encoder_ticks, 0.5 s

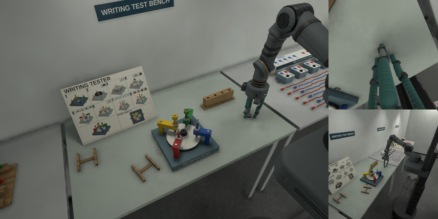R joints 40 -31 64 106 -4 12 -11, 521 -161 16, -1 0 -100, -1 -100 0, 41. Torso joints 866. Base. Camera -19 559 786, 70 -28 -66, -43 -90 -7
2507,1700,2781,3253,2006,2181,1919,41,866,0,0,2048

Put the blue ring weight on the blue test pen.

2507,1699,2783,3252,2007,2177,1921,20,866,0,0,2048
